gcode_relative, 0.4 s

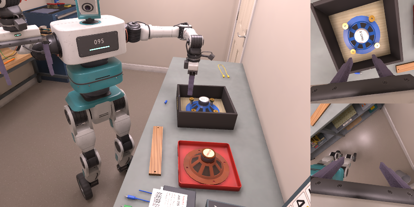R 297 -325 361, 0 0 -100, 0 -100 0, 128. L 409 376 136, 1 0 -100, 71 -70 0, 70. Base. Camera 1122 -373 717, -67 49 -55, 58 82 2

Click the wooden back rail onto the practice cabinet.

T2 G91 G1 X44.2 Y-98.1 Z3.9 A0.0 B0.3 C30.9 S69.5
